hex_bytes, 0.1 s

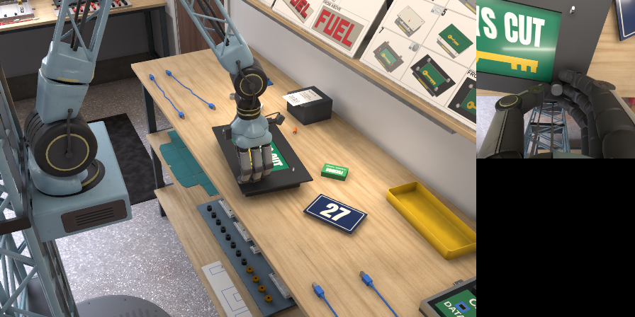R 16 792 1072, 0 100 0, 39 0 -92, 20, tips 0 -21 175, 30 14 176, 0 23 178, -30 15 176. Camera 869, -1 57 82, 100 2 0

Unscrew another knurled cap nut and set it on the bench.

7FC7FC8007FF7FF5ABF718008008008008008008007EF7FC800800800
